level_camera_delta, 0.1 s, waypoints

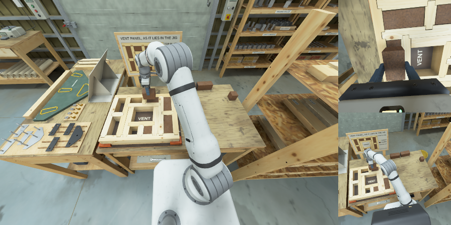R -148 543 624, 0 100 0, 4 0 -100, 56. Base. Head -2 52. Camera 718, 0 79 62, 100 0 0

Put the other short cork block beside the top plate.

R424500501501499501489 B500500500 E500499
